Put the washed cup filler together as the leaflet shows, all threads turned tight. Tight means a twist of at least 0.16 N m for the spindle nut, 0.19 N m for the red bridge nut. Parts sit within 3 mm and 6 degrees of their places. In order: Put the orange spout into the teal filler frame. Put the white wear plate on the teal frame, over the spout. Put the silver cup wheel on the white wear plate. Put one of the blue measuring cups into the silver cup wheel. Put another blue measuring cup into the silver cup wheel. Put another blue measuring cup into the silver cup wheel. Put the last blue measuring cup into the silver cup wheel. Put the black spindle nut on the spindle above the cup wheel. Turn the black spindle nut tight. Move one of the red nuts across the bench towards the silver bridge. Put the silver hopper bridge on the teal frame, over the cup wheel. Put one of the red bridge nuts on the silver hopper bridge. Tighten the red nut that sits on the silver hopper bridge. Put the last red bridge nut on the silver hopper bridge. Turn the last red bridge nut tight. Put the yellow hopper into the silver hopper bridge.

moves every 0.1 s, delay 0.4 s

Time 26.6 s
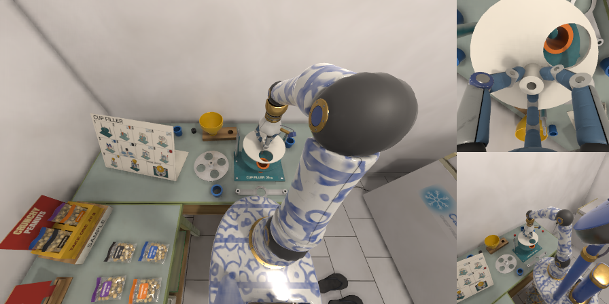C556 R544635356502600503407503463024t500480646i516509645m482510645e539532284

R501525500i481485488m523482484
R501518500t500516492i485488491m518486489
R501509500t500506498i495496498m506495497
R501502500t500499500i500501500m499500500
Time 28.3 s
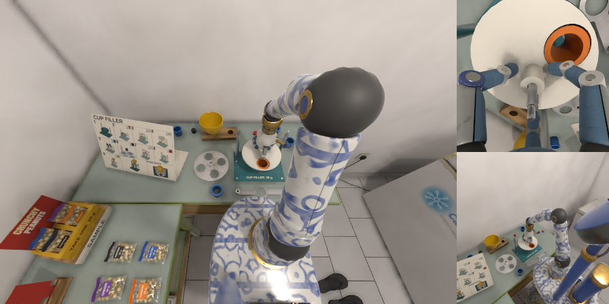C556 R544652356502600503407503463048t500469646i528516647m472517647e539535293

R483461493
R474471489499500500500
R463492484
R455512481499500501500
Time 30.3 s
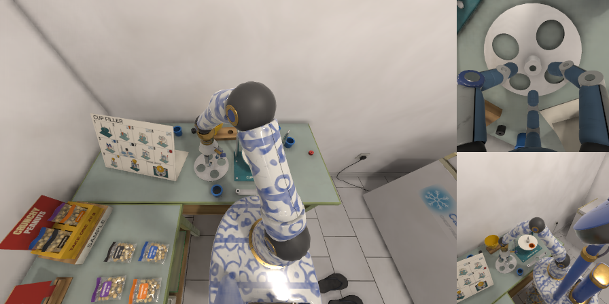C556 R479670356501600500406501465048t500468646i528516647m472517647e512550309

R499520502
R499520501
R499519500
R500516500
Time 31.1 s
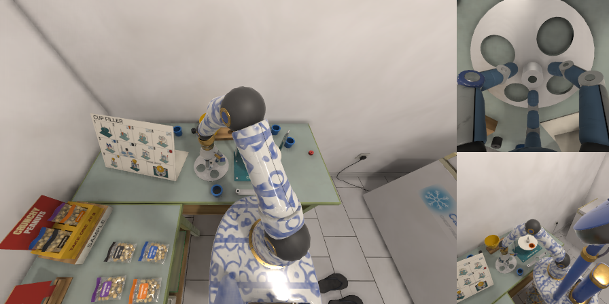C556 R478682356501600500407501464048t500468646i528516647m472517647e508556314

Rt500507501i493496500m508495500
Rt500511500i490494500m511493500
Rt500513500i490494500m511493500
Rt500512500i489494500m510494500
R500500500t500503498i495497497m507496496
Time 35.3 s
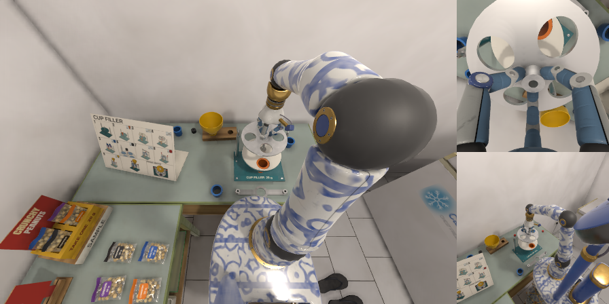C556 R543624356500600500400500499024t500480645i517510645m482510646e538531280

hold
R500507499
R501516499500499501500
R501518500
R500517500
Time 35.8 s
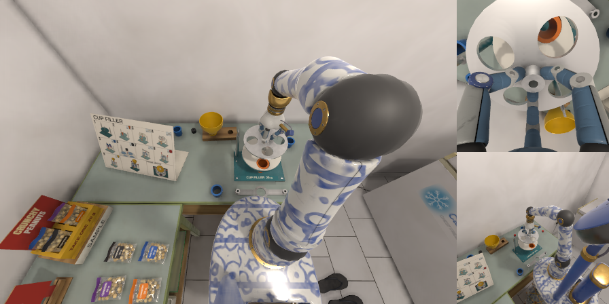C556 R544628357500600500400500500024t500480645i517510645m482510646e538531282

R500510500
hold
hold
hold
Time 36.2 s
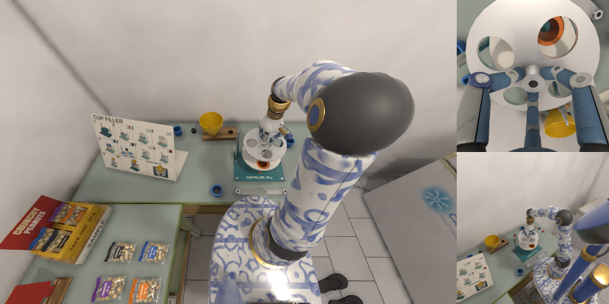C556 R544635356499600500400499499024t500480645i517510645m482510646e538532285

R500506500
R500514500
R500515500
R500511500t500514494i482490490m520488489
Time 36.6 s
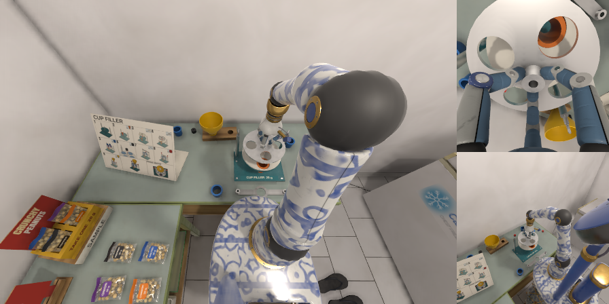C556 R544637356499600500400499499024t500480645i517510645m482510646e539533286

R501506499t500505498i493496497m507496497
Rt500499500i501500500m499500500
Rt500499500i501501500m499500500
Rt500498500i501501500m499500500
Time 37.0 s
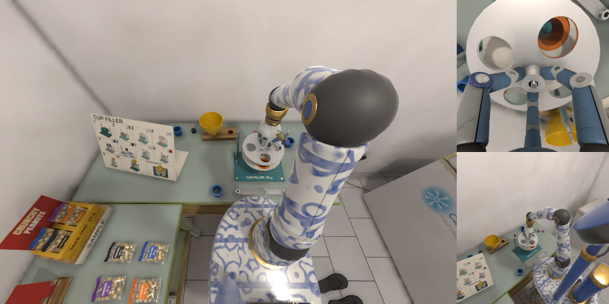C556 R544642356499600500400499499024t500480645i517510645m482510646e538534289

Rt500498500i501501500m499501500
Rt500494500i505503500m494503499
Rt500492501i508505501m492505500
Rt500493501i507504501m493504500
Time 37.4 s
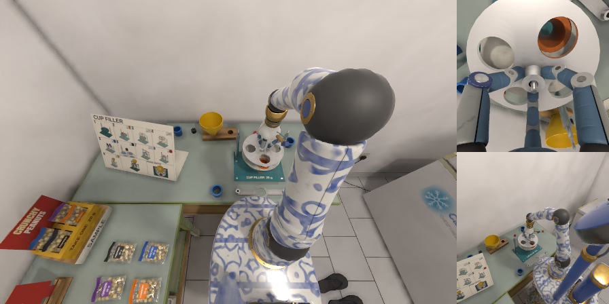C556 R544643356499600501400499499029t500478645i519511646m480512647e538534289

hold
Rt500498500m499501500
hold
Rt500499500
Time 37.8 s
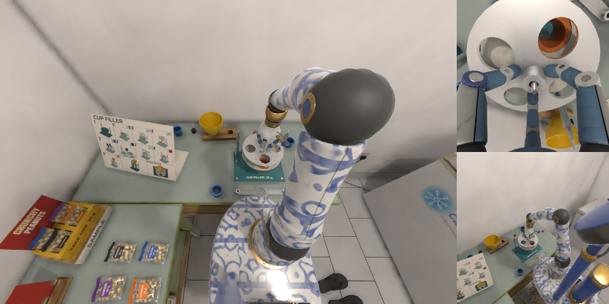C556 R544643356500600500400500499044t500471646i525515646m473515646e538534289

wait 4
R500501500
hold
hold
hold
R501489501
R505477502t500497500i503502500m497501500
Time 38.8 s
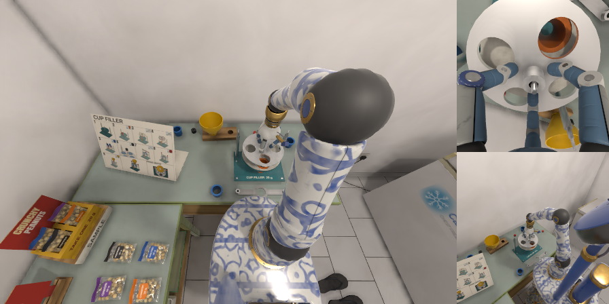C556 R544643356500600500400500499047t500468646i527516647m472516646e538534289

R517469504t500491500i508505500m493504500
R531466507t500486500i512507500m488507500
R543469510
R550474512
R554482515e509506518
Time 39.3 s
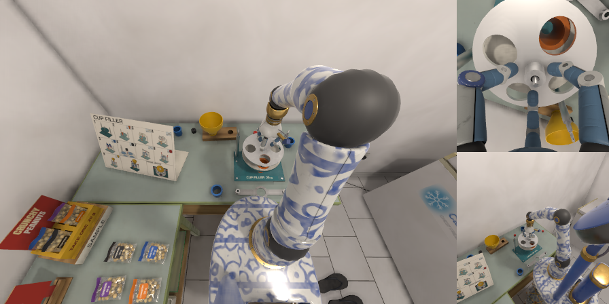C556 R546637357500600501400500499050t500467646i528516647m471517646e539533286

R555491518
R549507523500501499500
R543522528
R532535530i501500500
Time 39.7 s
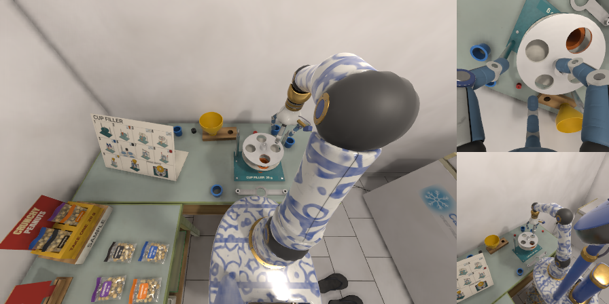C556 R566624361499600500400499499074t500454646i539522647m461523646e543534289

R522545531
R514550530
R509552529
R506552528
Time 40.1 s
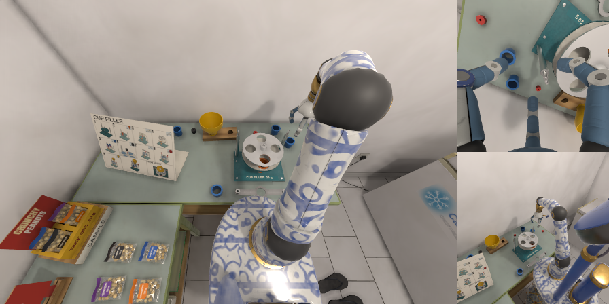C556 R586629372499600500400499499075t500454646i539523647m460523646e551543305

R506549527
R504538521
R502527515
R500514507
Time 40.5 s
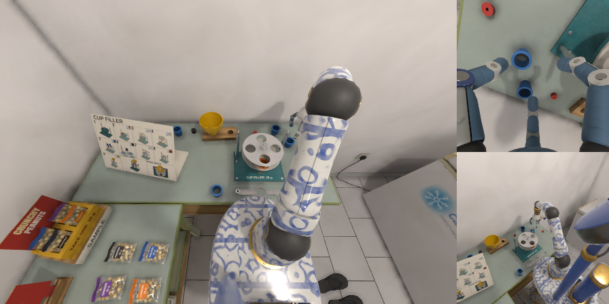C556 R593651385500600499400500499076t500454646i540523647m460523646e557557321

hold
hold
hold
R500507499500501500500
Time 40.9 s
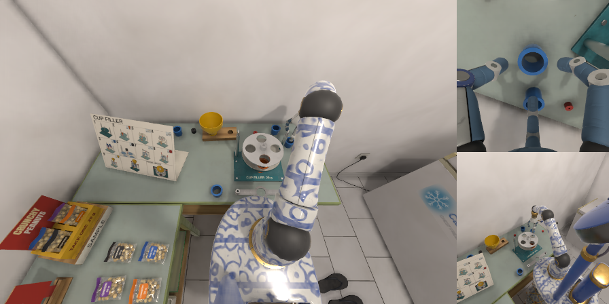C556 R595666392500600499400500499076t500454646i540523647m460523646e560567328

R500515498
R500519497e498507505
R500519497
R500518498
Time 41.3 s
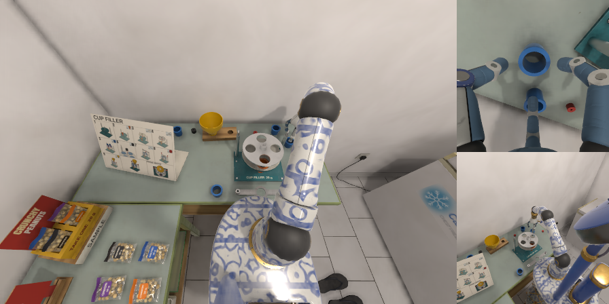C556 R595666393500600500400500499076t500454646i540523647m460523646e560567328

R500515499
R500508500
hold
R500500500
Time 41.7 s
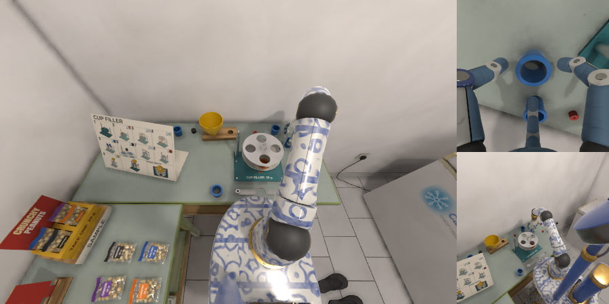C556 R595674391500600500400500500076t500454646i540523647m460523646e560571330

Rt500503500i498499500m502499500
Rt500508500i493496500m507496500
Rt500512500i490494500m510494500
Rt500512500i490494500m510494500
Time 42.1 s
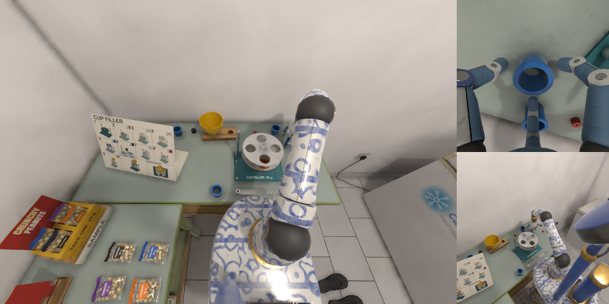C556 R595678391500600500400500500075t500454646i540523647m460523646e560572331

Rt500511500i489494500m510494500
Rt500501500i498499500m502499500
Rt500503499i494497498m505497498
Rt500506497i490494496m510494496
Rt500508497i489494496m511494496
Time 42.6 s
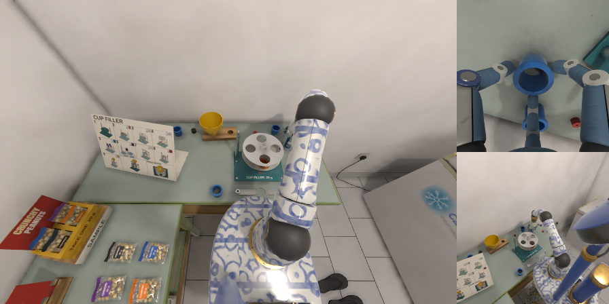C556 R595678391500600500400500500054t500466646i531518647m469518647e560572331

hold
hold
R499490498
R498478495i491494497
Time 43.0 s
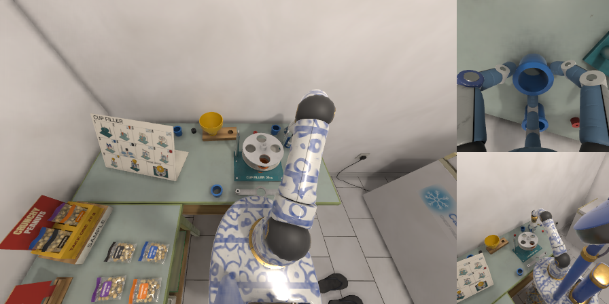C556 R595678391500600500400500500052t500466646i529517646m470517646e560572331

R496464487
R493455479
R492449474
R491447472499499500500
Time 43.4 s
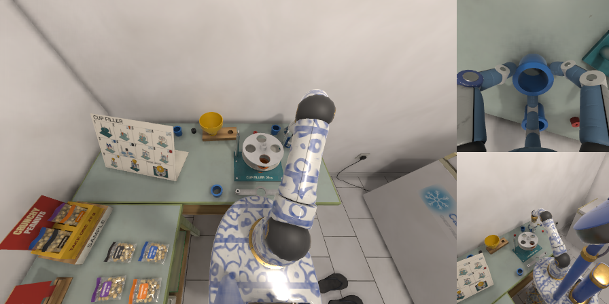C556 R594675391500600500400500500052t500467646i529517646m470517646e559568329

R491447470499498500500
R491447469
R489447469499499500500
R486450469499498500500
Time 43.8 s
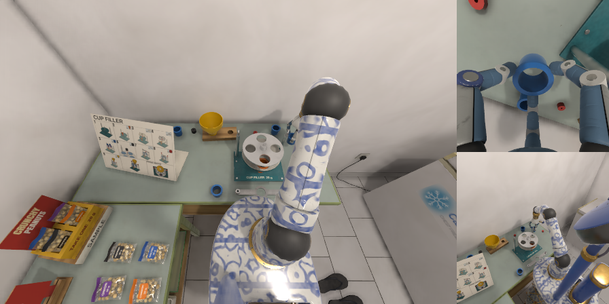C556 R591652380500600501400500500052t500467646i530517646m470517646e555552316

R481455468
R476463470
R470482477
R466503485499499500500
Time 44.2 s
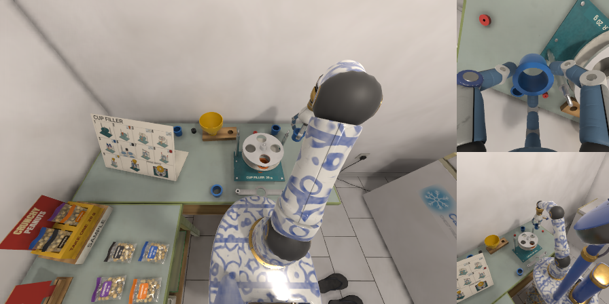C556 R587632368501600501400501498052t500467646i530517646m470517646e549538298

R463522494
R463532498499499501500
R469530500
R478521500
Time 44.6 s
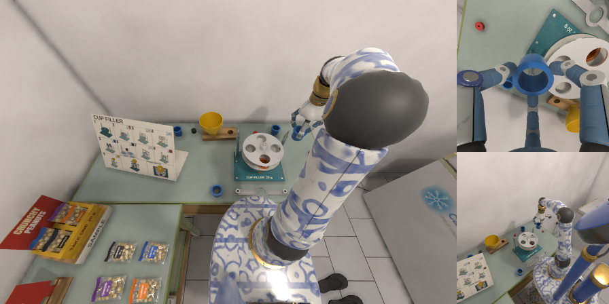C556 R575620357501600501400501497052t500467646i530517646m470517646e544532284

R489511499
hold
R500500500
hold
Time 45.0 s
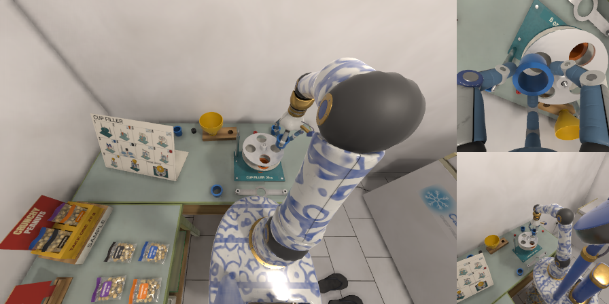C556 R561632356501600500400501495052t500467646i530516646m470517646e542533286

hold
R501503500
R501507500
R501508500
R501507500
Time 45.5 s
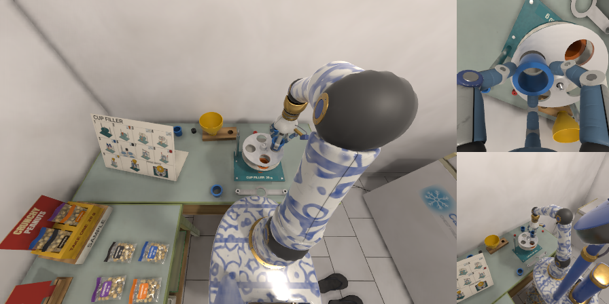C556 R559634356500600500400500495052t500467646i530516646m470517646e542533286

R500504500
R500501500
hold
hold
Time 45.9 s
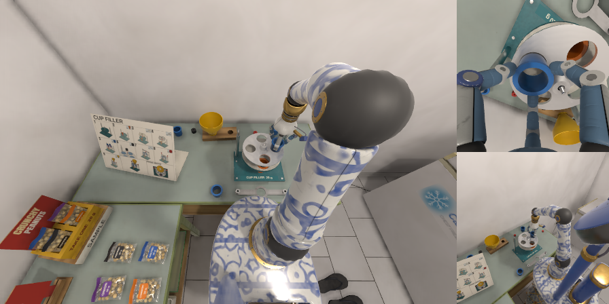C556 R559637356500600500400500495052t500467646i530516646m470517646e542533288

R500507500
R500514499
R500515499e497503508
R500511499t500505499i493495498m507496498
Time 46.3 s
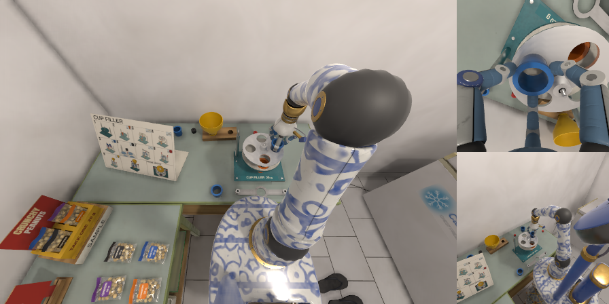C556 R559638356500600500400500495052t500467646i530516646m470517646e542533288

R500506500t500502499i497498499m502498499
Rt500499500i501500500m499500500
R500500500t500499500i501501500m499501500
Rt500498500i502501500m499501500
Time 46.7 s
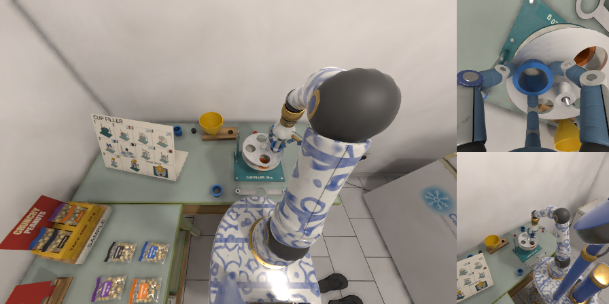C556 R559644356500600500400500495052t500467646i530516646m470517646e541534291

Rt500498500i502501500m498501500
Rt500494500i505503500m495503500
hold
hold
hold
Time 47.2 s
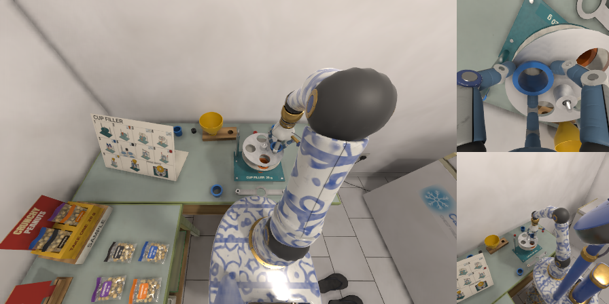C556 R559644356500600500400500495056t500464646i532518647m468518646e541535291

Ri501501500
hold
hold
R500489500
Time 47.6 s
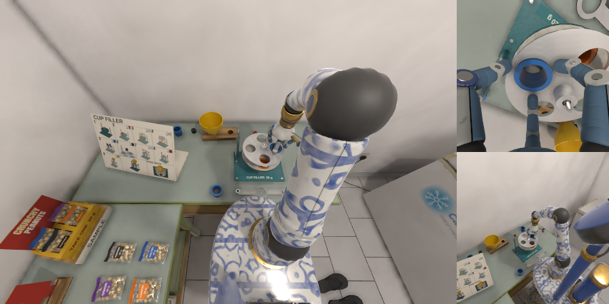C556 R559644356500600500400500495067t500459646i536520646m464521646e541535291

R499476501t500496500i502502500m497502500
R497464507t500495500i504502500m496502500
R494459514i503502500
R490468526
R488484536
R489503546
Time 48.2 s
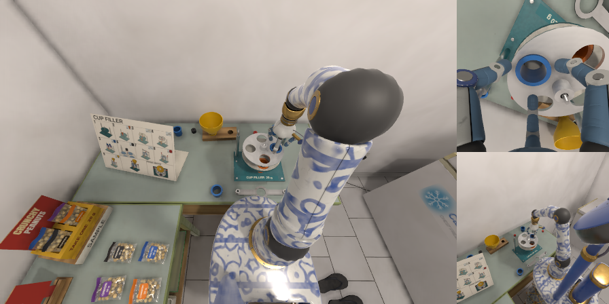C556 R559637357500600500400500495070t500457646i537521646m463521646e541533287

R493517551
R502528551
R513534548
R522536544
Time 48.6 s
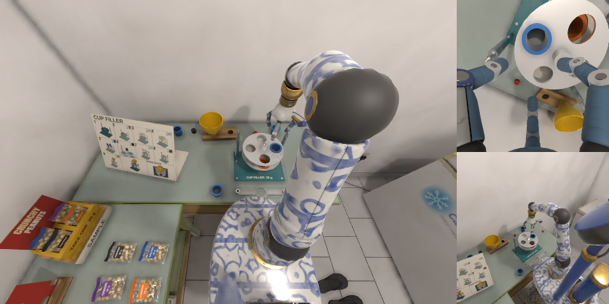C556 R554627372501600500400501495075t500454646i539523646m460522646e540537297

R526537541501499500500
R528538539
R530539537
R530538535
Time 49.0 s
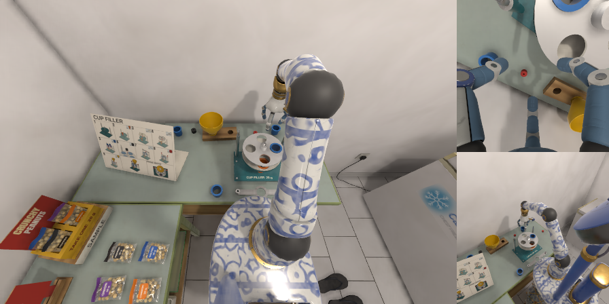C556 R557638391500600499400500495075t500454646i539523646m460523646e543551318

R529536533
R523529527
R517520519
R509510509
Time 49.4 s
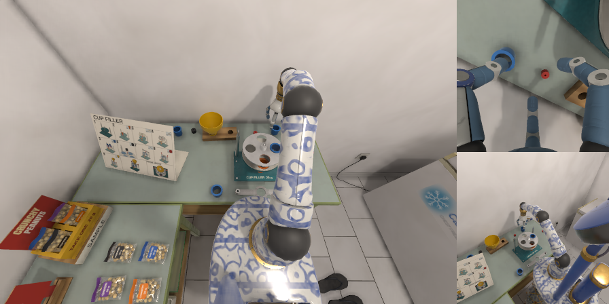C556 R569655407500600498400500494075t500454646i539523646m460523646e550573334

hold
R500500501
hold
hold
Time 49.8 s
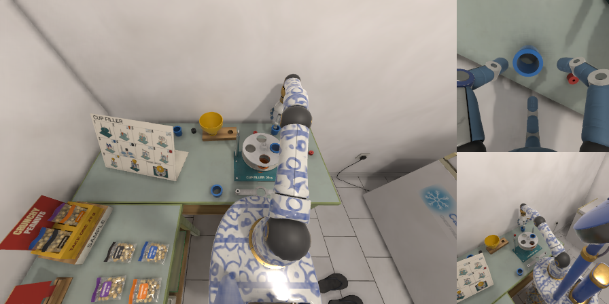C556 R578666417501600499400500494075t500454646i539523646m460522646e556591340

R501507499
R501515499
R501520499500501500500
R501520500
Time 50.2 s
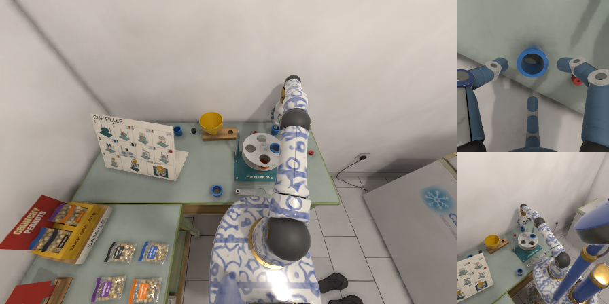C556 R578666418501600500400501494075t500454646i539523646m460523646e556591340

R500517500
R500515500
R500509500
hold
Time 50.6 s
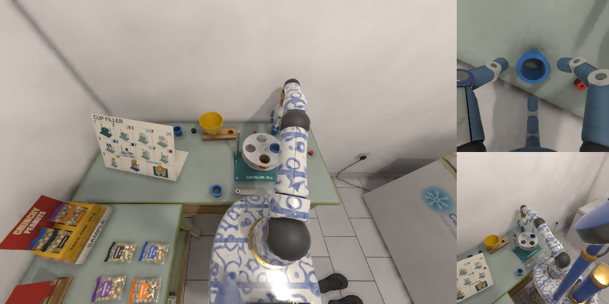C556 R579673417501600500400501495075t500454646i539523646m460522646e556594341

hold
Rt500503500i498499500m502499500
Rt500508500i493496500m507496500
Rt500512500i490494500m510495500
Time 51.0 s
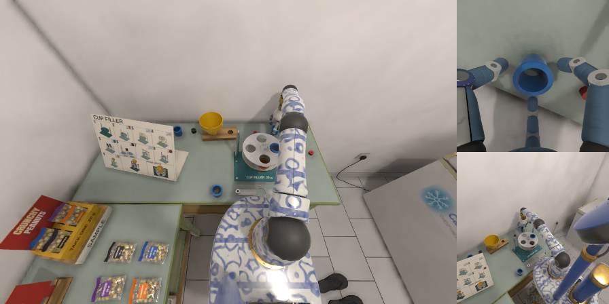C556 R579678418501600500400501495075t500454646i539523646m460523646e557596341

Rt500511500i490494500m510494500
Rt500511500i490494500m510495500
Rt500500501i498499500m501500500
Rt500502499i495497498m505498498
Rt500506497i491495496m509495496
